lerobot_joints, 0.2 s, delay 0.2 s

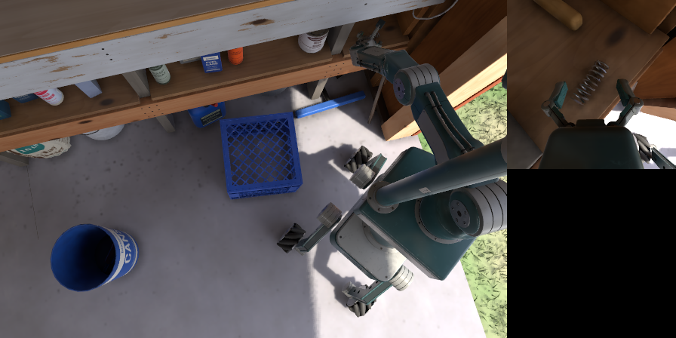R joints -56 99 45 -99 35 -47, 509 524 527, 78 14 -61, 18 -98 1, 70. Base. Camera -390 352 1851, 15 12 -98, 67 -74 1
{"j1.pos": -56.1, "j2.pos": 98.8, "j3.pos": 45.0, "j4.pos": -99.1, "j5.pos": 35.2, "j6.pos": -47.4, "grip.pos": 100, "forward.pos": 0.0, "left.pos": 0.0, "turn_left.pos": 0.0}

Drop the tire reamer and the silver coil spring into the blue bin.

{"j1.pos": -56.0, "j2.pos": 99.1, "j3.pos": 44.4, "j4.pos": -98.8, "j5.pos": 35.1, "j6.pos": -47.9, "grip.pos": 43, "forward.pos": 0.2, "left.pos": -0.1, "turn_left.pos": 0.0}
